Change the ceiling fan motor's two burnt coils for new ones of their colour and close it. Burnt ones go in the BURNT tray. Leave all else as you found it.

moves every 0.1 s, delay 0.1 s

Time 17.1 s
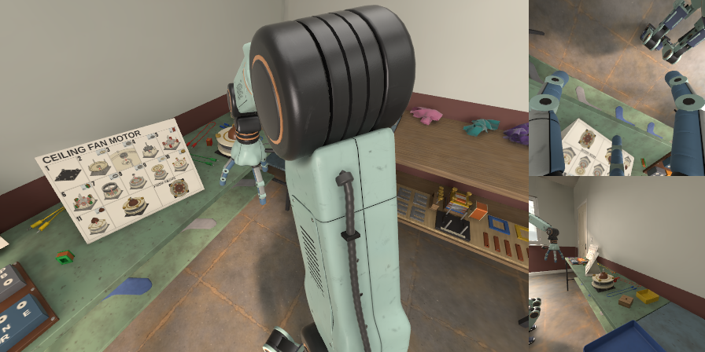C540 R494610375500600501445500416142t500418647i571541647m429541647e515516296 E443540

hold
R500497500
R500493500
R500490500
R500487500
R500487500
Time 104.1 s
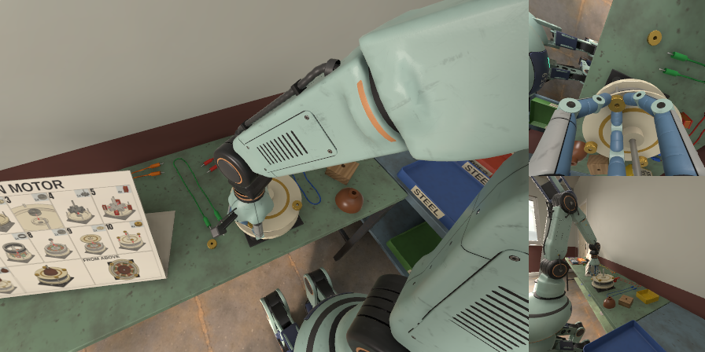C555 R496629306500600501459499591019t500483646i516510646m485508646e545506265 E475555

R500499500500443500500
R500499500500444500500
R500499500500444500500
R500499500500443500500i485488490m517492490
R500499499500444500500
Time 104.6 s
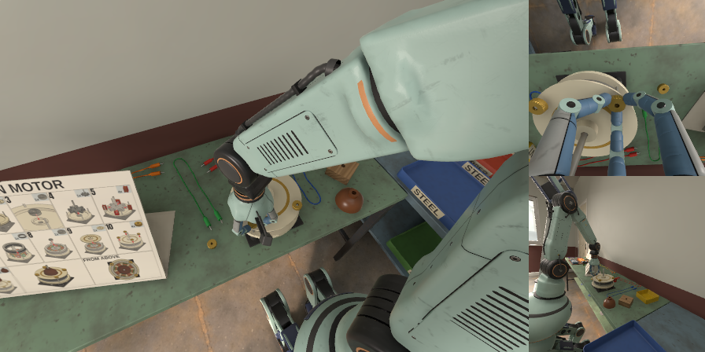C555 R496628306499600501400499508019t500482646i516510646m485508646e545506265 E475555

R500499500500444500500
R500499500500443500500
R500499500500443500500
R501499500500444500500
R501499500500444500500
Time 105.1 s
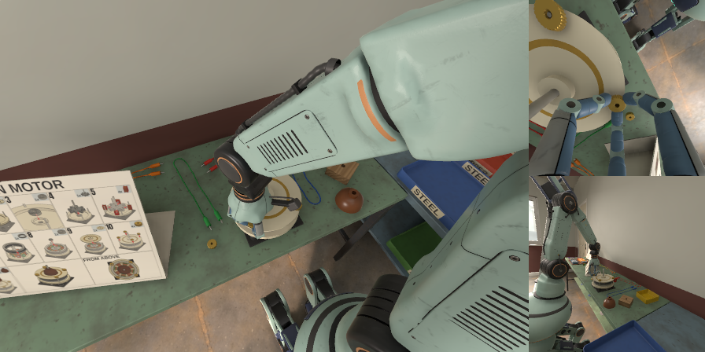C555 R496628306499600500445500417019t500482646i516509646m486509646e545506265 E475555

R500499500500444500500
R500499500500444500500
R501499500500443500500
R501499500500448500500
R500499500500468500500
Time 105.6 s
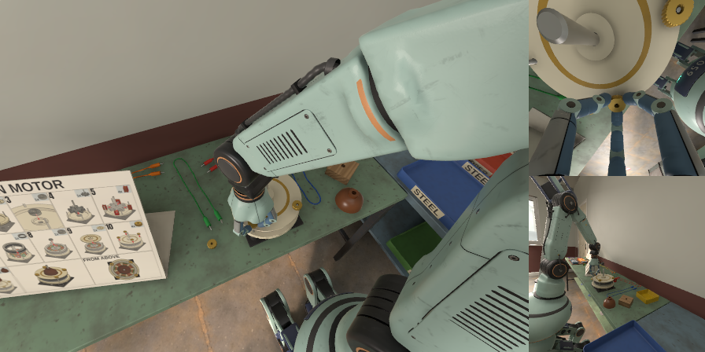C555 R496628306500600500545500411019t500482646i516509646m485509646e545506265 E475555

R500499500500488500500
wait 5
R500498501i484489491m516491491
hold
hold
Rt500510495i488491493m512493493
R500498500500505500500t500503499i496497498m504497498
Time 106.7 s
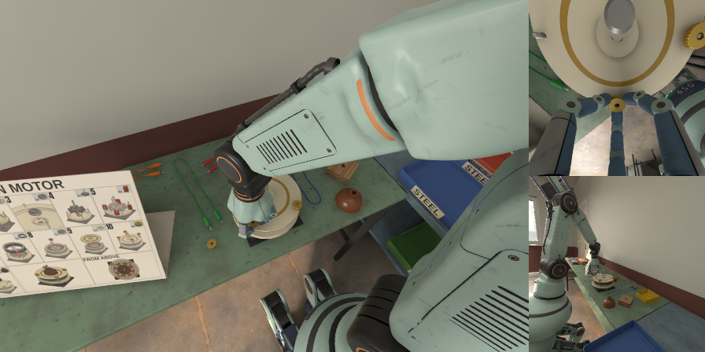C555 R496628306500600500562500421019t500483646i516509646m485509646e545506265 E475555

R500498500500525500500t500499500i501500500m499500500
R501498500501545500500t500497500i503502500m497501500
R501498501501554500500t500496500i503502500m496502500
R500499500500557500500
R500500500499558500500
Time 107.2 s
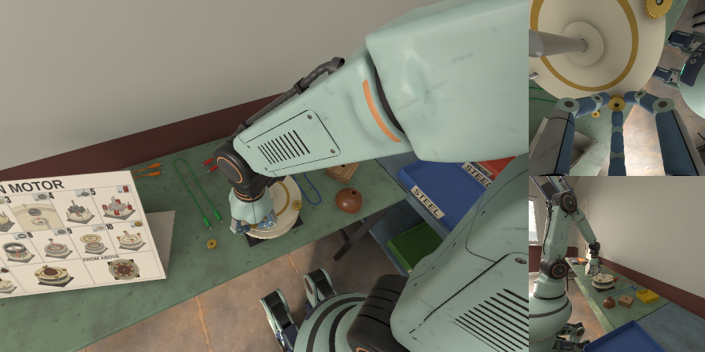C555 R496628306500600501510501400026t500479646i519510646m482511647e545506264 E475555

R500501500500558500500t500499500i501501500m498501500
R500501500500557500500t500498500m498501500
R500500500500556500500
R500500500500557500500
R500500500500558500500
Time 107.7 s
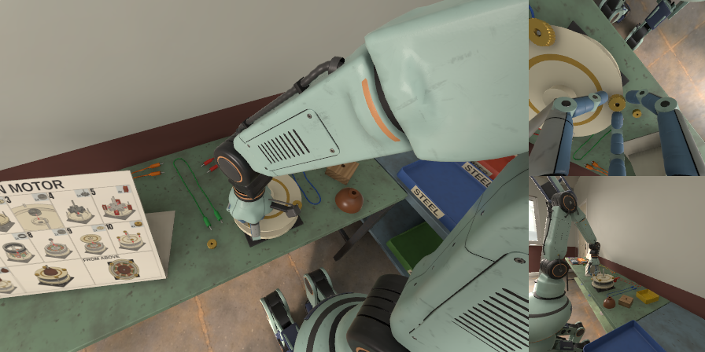C555 R496628306499600501417500445031t500476646i521512646m480512646e545506264 E475555

R500500500500557500500
R500500500500557500500
R500500500499557500500
R500500500499557500500
R500500500500556500500
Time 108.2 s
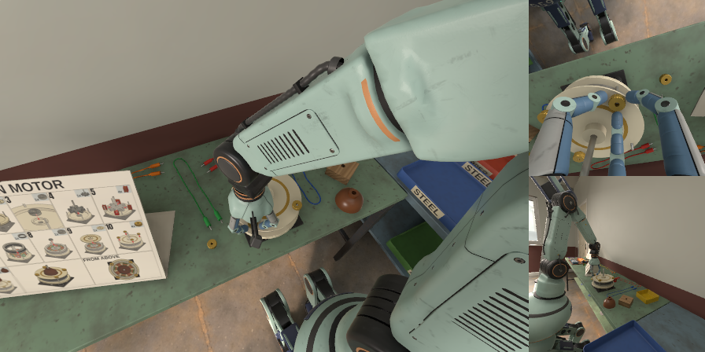C555 R496628306500600500413499548032t500476646i521512646m479512647e545506264 E475555

R500500500500557500500
R500500500500557500500
R500500500500556500500
R500500500500556500500
R500500500500557500500
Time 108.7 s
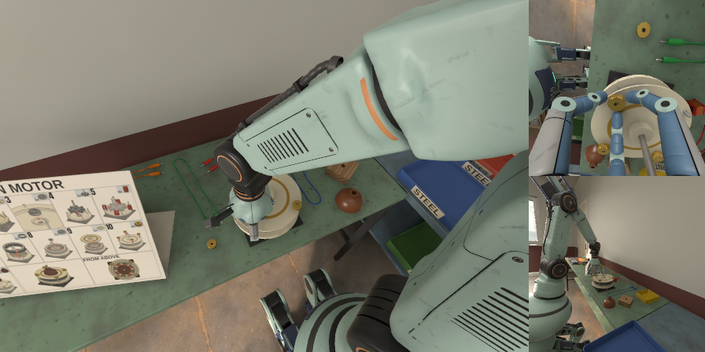C555 R496628306499600500500500600032t500476646i521512646m479512647e545506264 E475555

R500500500500557500500
R500500500500556499500
R500500500500556499500
R500500500500557500500
R500500499501557500500
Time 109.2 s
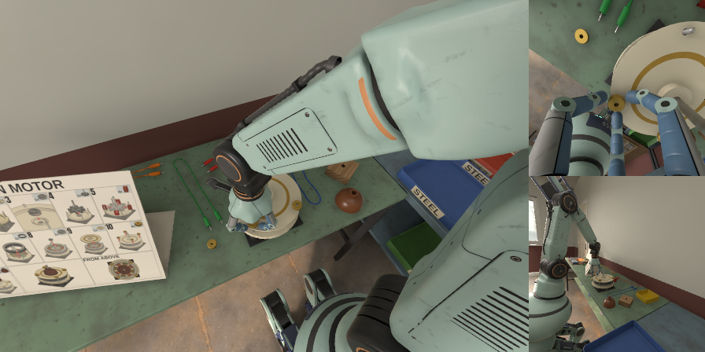C555 R496628306500600500589500546032t500476646i521512646m479512647e545506265 E475555

R500500499501553500500
R500500500500533500500
hold
hold
R500500500500500500500
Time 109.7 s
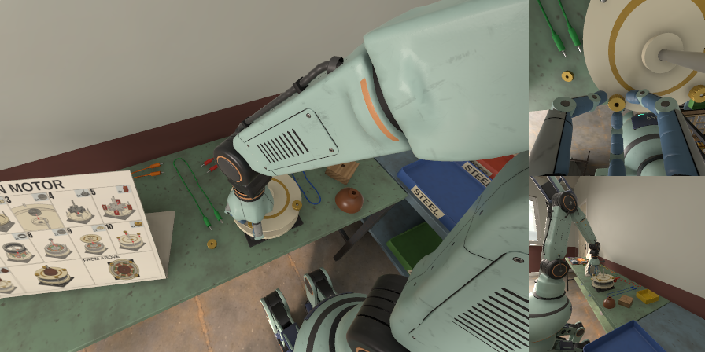C555 R496628306500600500597500476032t500476646i521512646m479512647e545506264 E475555

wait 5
R500501500
hold
hold
hold
Rt500504500i496498500m504497500
hold
R500500500500499500500t500504500i496498500m504497500
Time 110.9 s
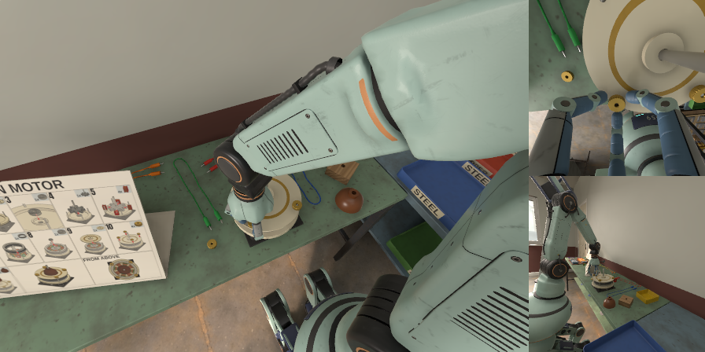C555 R496628306500600500597500476031t500476646i520511646m480512647e545506264 E475555

R500500500500498500500t500504500i496498500m504497500
R500500500500496500500t500504500i496498500m504497500
R500500500500489500500t500504500i501500500m501500500
R500500500500471500500t500504498i494496497m507497497
R500500500500453500500t500509495i487492492m514493492
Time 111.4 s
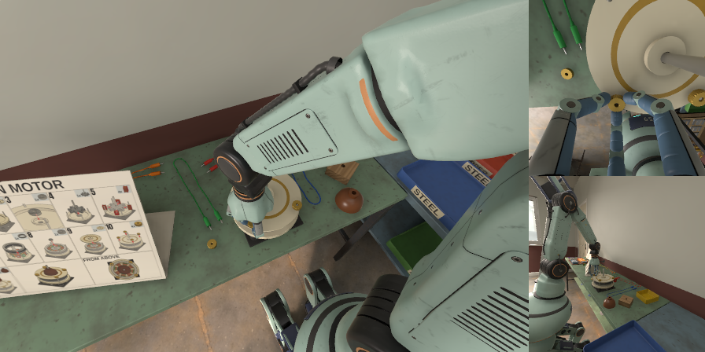C555 R496628306500600500599500485022t500481647i517510647m483509647e545506264 E475555

R500500500500446500500t500513493i481489489m519490489
R500500500500445500500i483490490
R500499500500444500500
R500499499500443500500i484491491
R501499499500443500500
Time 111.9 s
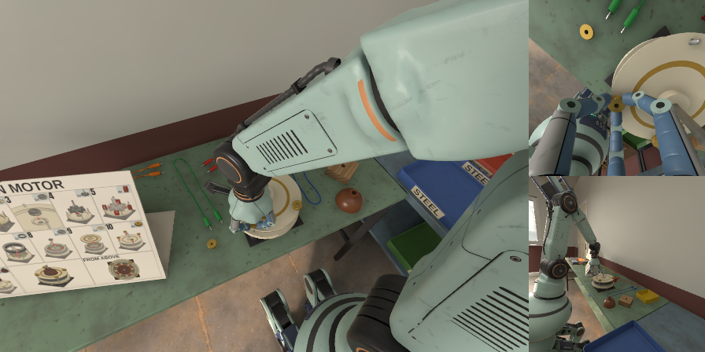C555 R496628306500600501568500573019t500482646i515509646m484508646e545506265 E475555

R501499500499444500500
R501499500499443500500
R501499500500444500500
R500499500500444500500
R500499500500443500500
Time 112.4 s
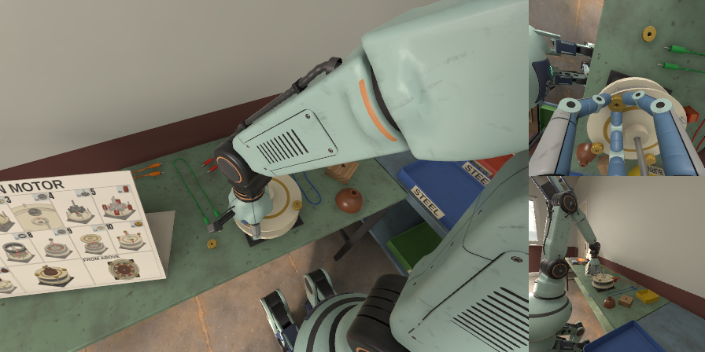C555 R496628306500600500469499595019t500483646i515508646m484508646e545506264 E475555

R501499500500443500500
R500499500500444500500
R500499501499444500500
R500499501499444500500
R500499500500445500500
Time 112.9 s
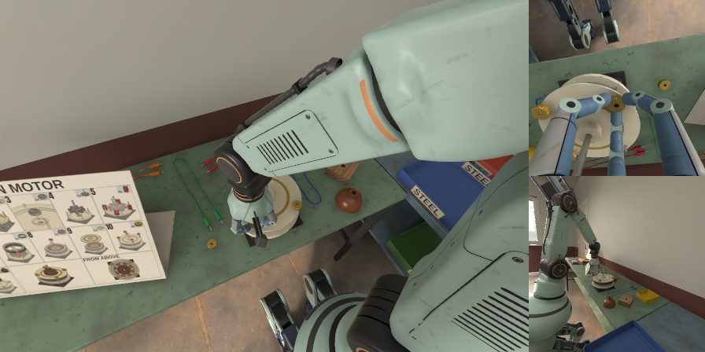C555 R496628306500600500402500518019t500483646i515508646m484508646e545506265 E475555

R500499500500444500500
R500499501500443500500
R500499500500443500500
R500500500500443500500
R500500500500444500500
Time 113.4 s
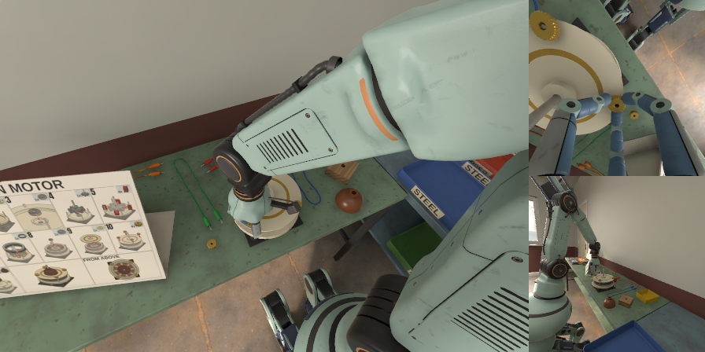C555 R496628306500600500436500423019t500483646i515508646m485509646e545506264 E475555

R500499500500444500500
R500498500500443501500
R500498500500444501500i483493491
R500498500500448500500
R500499500500467500500
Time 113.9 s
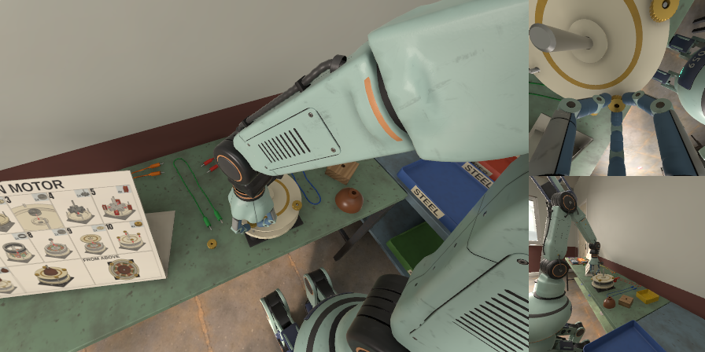C555 R496627306499600500526501403019t500483646i515508646m484509646e546506264 E475555

R500500500500488500500
hold
hold
R500497500
R500494500500501500500
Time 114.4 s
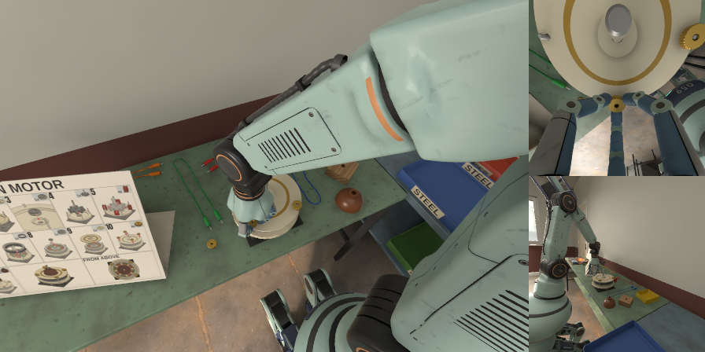C555 R496627306500600500562501421019t500483646i515509646m484509646e546506264 E475555

R499489499500504500500
R496484497500509500500
R492481494500519500500
R489481490500529500500
R484484486500540500500m519491489
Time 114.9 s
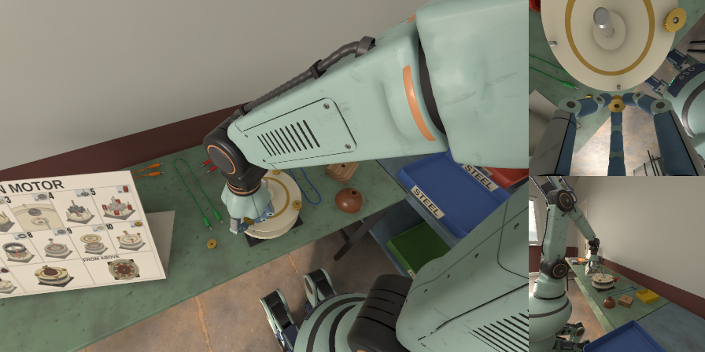C555 R494619304499600501543501410019t500483646i515509646m484509646e549505261 E475555

R480488484500548500500
R480496483499551500500
R482505484499552500500
R485514487500552500500
R488521489500553500500
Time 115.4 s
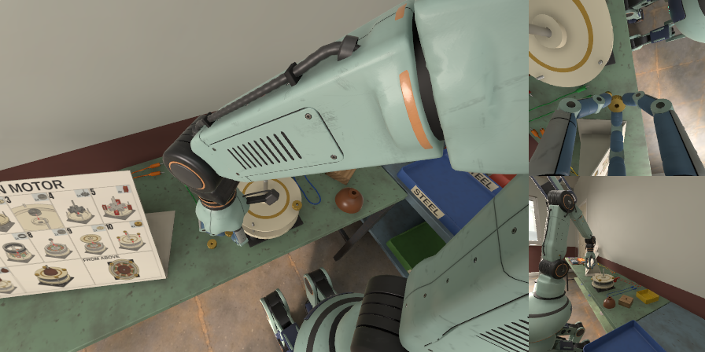C555 R484617295500600501455501411019t500483646i515509646m484509646e549505262 E475555

R491526492500553501500
R493530494500553501500
R494531494500552500500
R494531494500551500500
R494530495500547501500
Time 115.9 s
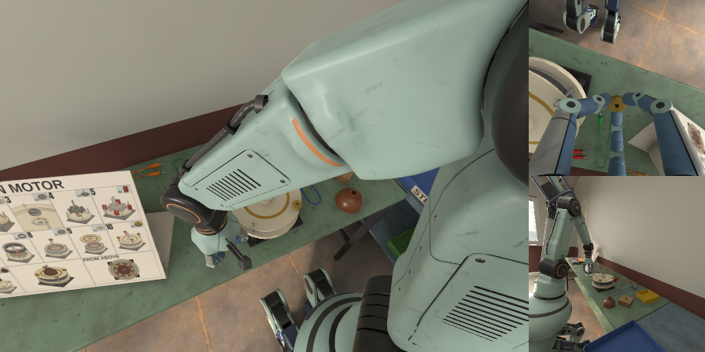C555 R479633291500600501401500489019t500483646i515509646m484509646e537508268 E475555

R496529496500541501500
R497527497500530500500
R498524498500520500500
R499519499500510501500
R500514500500503501500
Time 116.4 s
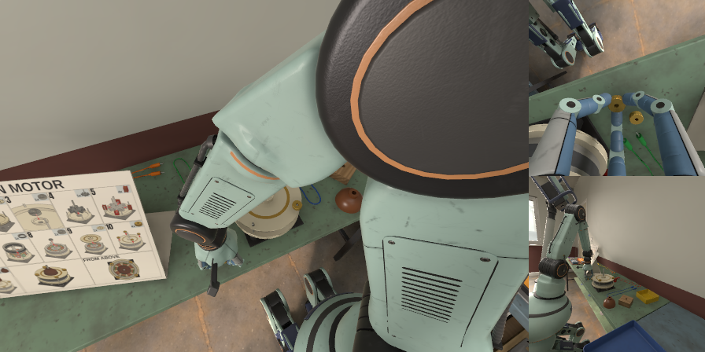C555 R477647290500600500411500546019t500483646i515509646m484509646e525512274 E475555

R500508500
R500504500
hold
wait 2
Rt500506497i492496496m510495495
Rt500499500i499500500m501500500
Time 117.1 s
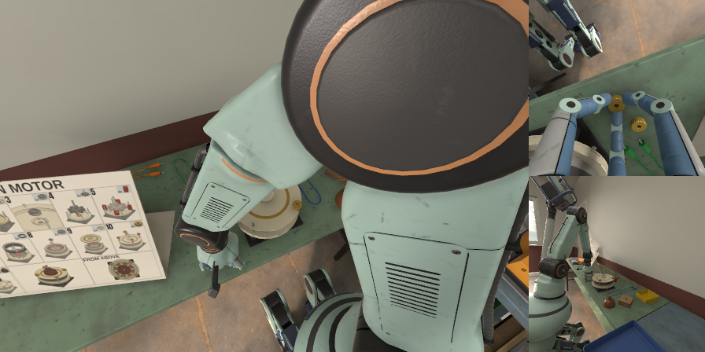C555 R477651290499600500412499547019t500483646i515509646m484509646e521514276 E475555

Rt500498500i502501500m498501500
Rt500496500i503502500m497502500
Rt500494500i505503499m494503499
Rt500494500i505503500m494503499
Rt500496501m496502500
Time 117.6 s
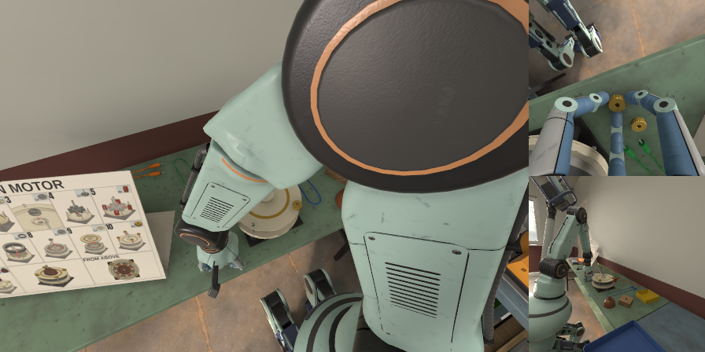C555 R477651290499600500412499547029t500477646i519511646m480511646e521514276 E475555

hold
R500499500
R500497500
R500492500500502500500
R500484500500506500500
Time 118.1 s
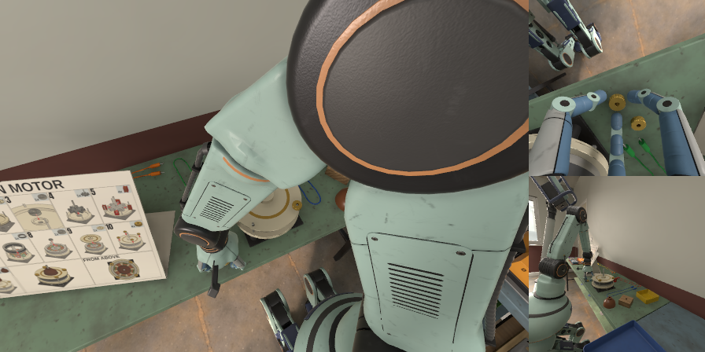C555 R477650290500600500412499548036t500474647i522513646m477513646e522514276 E475555

R500475500500515500500
R500466500500526500500
R500459500500536500500
R499455500500545500500
R502455501500552499500
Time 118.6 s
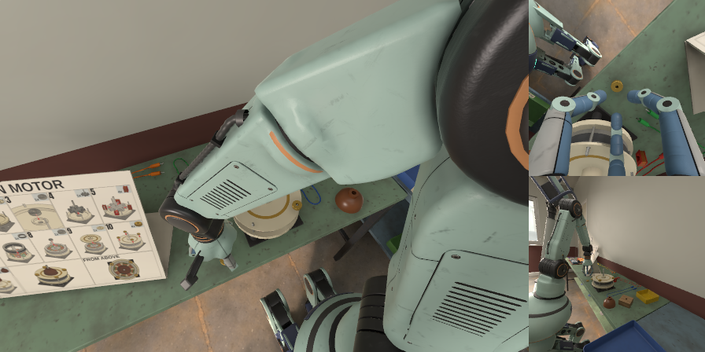C555 R477632290499600501442499582036t500474647i522513646m477513646e534509270 E475555

R505458504500555499500
R511467508500554500500
R520477513500554500500
R529487518500555500500
R535495522500554500500
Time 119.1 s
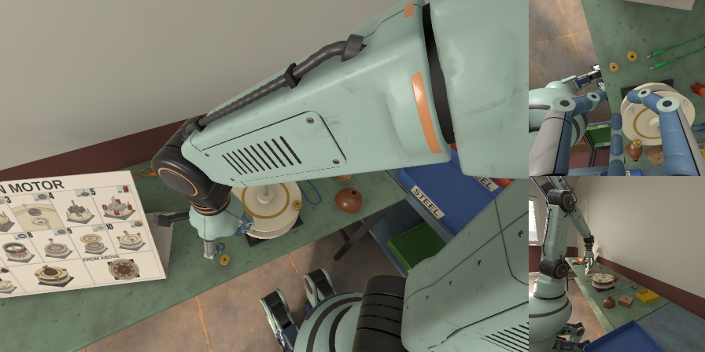C555 R484614294499600500541500591036t500474647i522513646m477513646e550505262 E475555

R539499524500553499500
R541500525500554499500
R541500525500554499500
R541500525500555499500
R539502524500553499500
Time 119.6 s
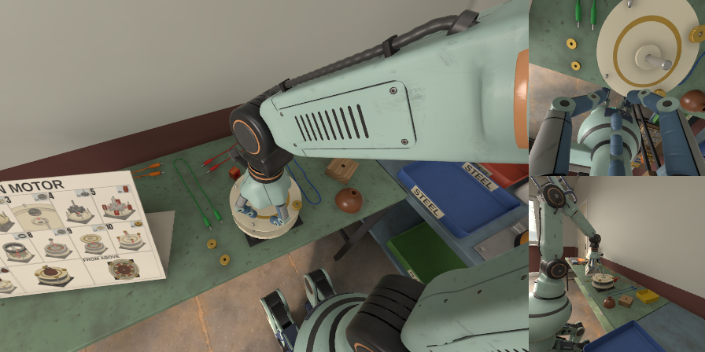C555 R506613307499600500599501512036t500474647i522513646m477513646e556504253 E475555

R538504524501554499500
R533507520501550499500
R525511516500544499500
R516513510500534498500
R508512505500523498500
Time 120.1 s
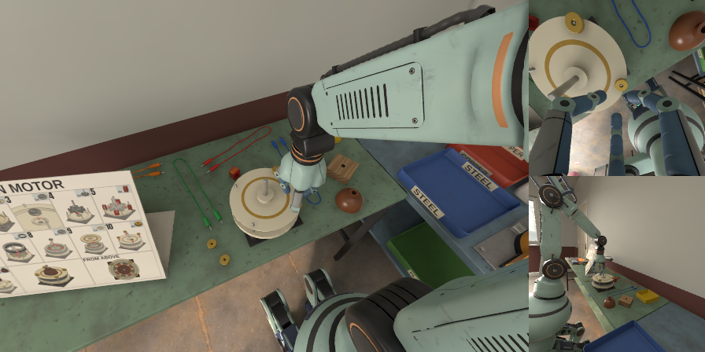C555 R524616317499600500569501428036t500474647i522513646m477513646e551504250 E475555

R503508502501513499500
hold
hold
hold
hold
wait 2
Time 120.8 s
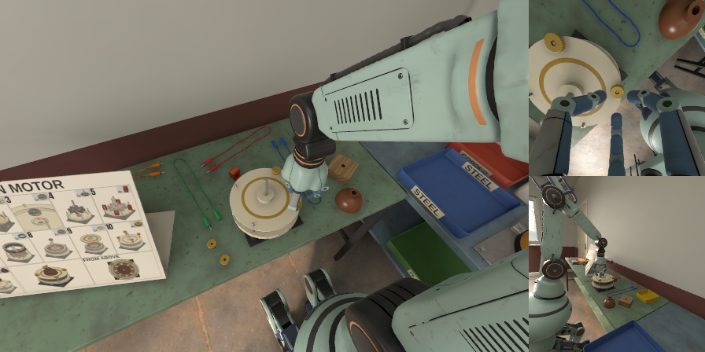C555 R525619318500600501556500417036t500474647i522513646m477513646e550504253 E475555

hold
R500504500
R500508500
R500513500
R500516500
R500516499
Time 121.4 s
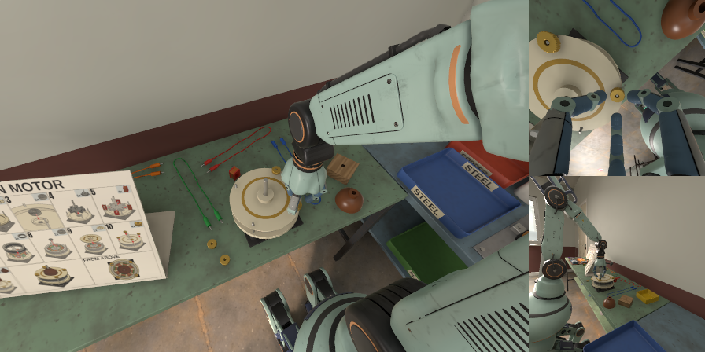C555 R525623318500600500556500417036t500474647i522513646m477513646e549504255 E475555

R500513499
R500509500
R500505500
R501502500
hold
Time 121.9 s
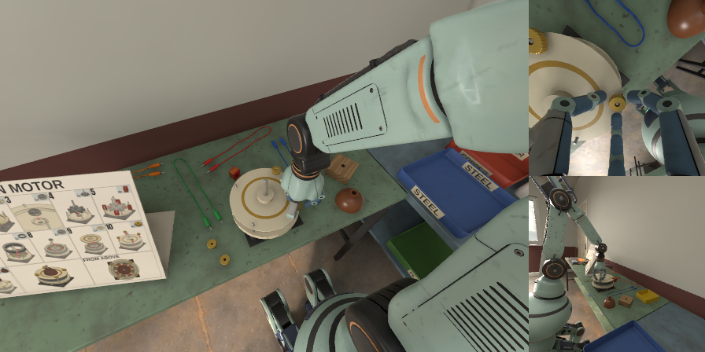C555 R525629318500600500556500417036t500474647i522513646m477513646e547505260 E475555

R500500500
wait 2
Rt500505500i497498500m504498500
hold
Rt500505500m504498500
R500500500500499500500t500505500i497498500m504498500
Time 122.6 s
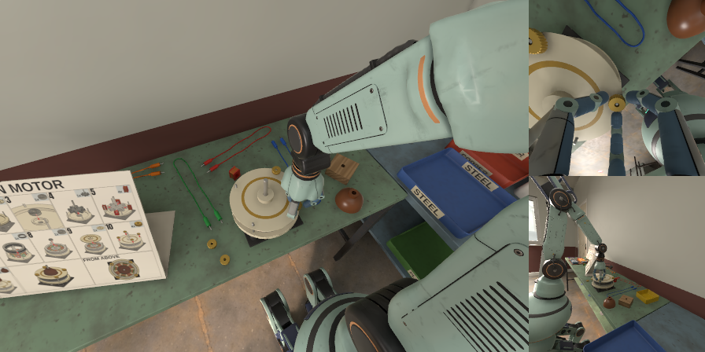C555 R525629318500600501556500417029t500478647i520512646m480511646e547505260 E475555

Rt500505500i497498500m504498500
R500500500500497500500t500505500i497498500m504498500
R500500500500488500500t500500499i497498500m504498500
R500500500500476500500t500502499i501500500m501500500
R500500500500461500500t500509496i492495496m510495495
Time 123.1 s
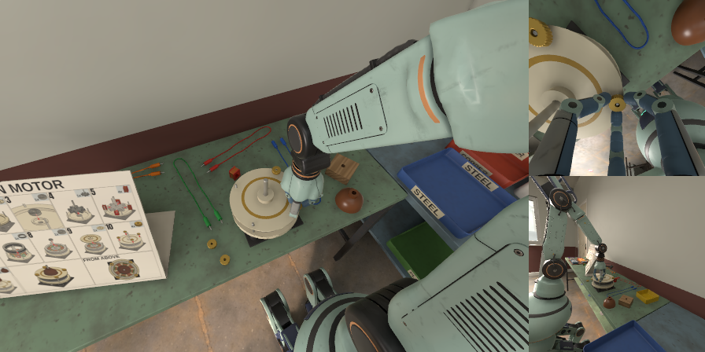C555 R525629318500600501567500426022t500481647i517510647m483509647e547505260 E475555

R500500500500450501500t500517493i483489490m518490489
R500500500499444501500t500519491i479486487m522488486
R500500500500444500500t500520490i477485485m523487485
R500500500500444500500t500519490i478485486
R500500500500443500500
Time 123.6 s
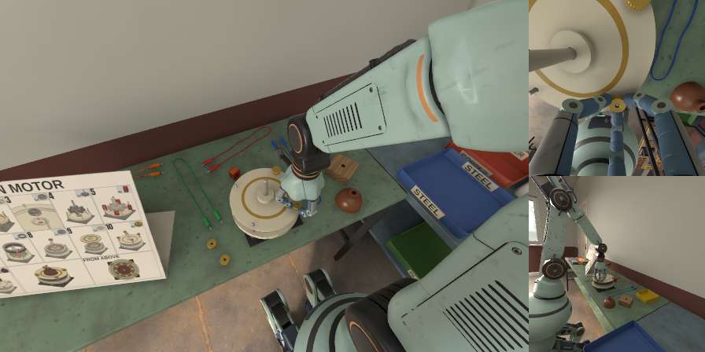C555 R525629318500600500599500513019t500484646i515510646m485509646e547505260 E475555

R500500500500443500500
R500500500500444501500
R500500500500444501500
R500500500500444500500
R500500500500443500500
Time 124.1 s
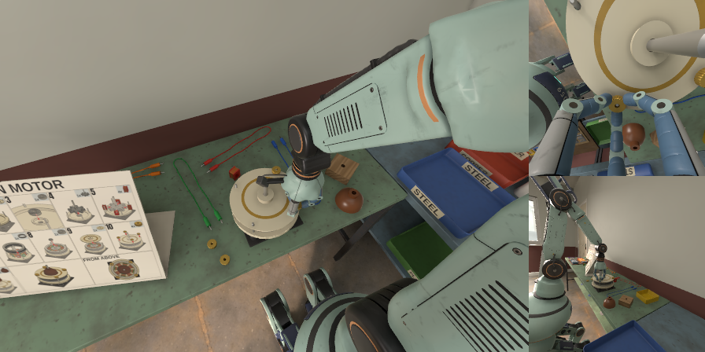C555 R525629318499600500536500593019t500484646i515510646m484509646e547505260 E475555

R500500500500443500500
R500500500500443500500
R500500501500443500500
R500500501500443501500
R499500500500443501500
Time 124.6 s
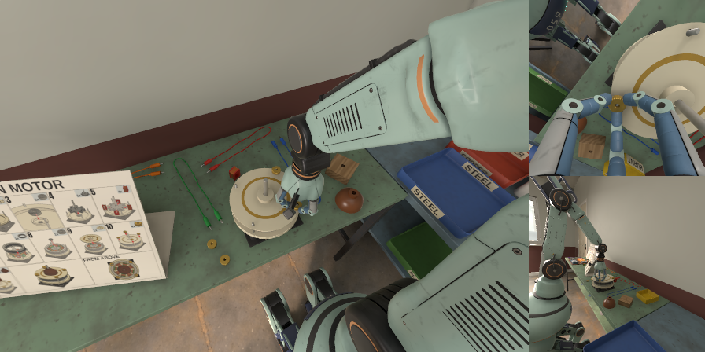C555 R525629318500600500435500576019t500484646i515510646m484509646e547505260 E475555

R499500500500443500500
R499500500500443500500
R499500500500443501500i480485486m524488485
R499500500500444501500
R499500500500443500500
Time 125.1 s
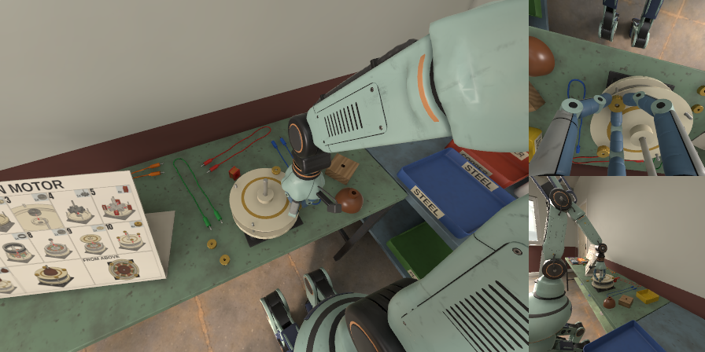C555 R525629318499600500402499479019t500484646i515509646m484509646e547505260 E475555

R499500500500442500500
R499500500500442501500
R499500499500444501500
R499500499500444500500
R500500499500447500500
